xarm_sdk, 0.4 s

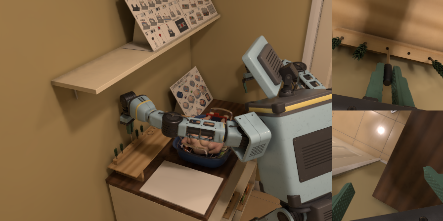R 593 -204 226, -27 -10 -96, 21 96 -16, 110. L 520 681 202, 8 6 -99, -64 77 -1, 13. Base. Camera -855 937 1097, 82 -29 -49, -36 -93 -7
right.set_servo_cartesian([592.6, -203.6, 225.5, -170.7, -14.1, 165.2])
right.set_gripper_position(850)
left.set_servo_cartesian([519.7, 680.7, 202.3, -179.5, 5.9, -140.2])
left.set_gripper_position(102)
base.move(0.0, 0.0, 0.0)

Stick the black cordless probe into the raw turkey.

right.set_servo_cartesian([592.6, -203.7, 225.6, -170.7, -14.0, 165.2])
left.set_servo_cartesian([506.2, 628.3, 211.5, -179.5, 5.5, -140.2])
left.set_gripper_position(83)
base.move(-0.1, -0.1, 0.0)
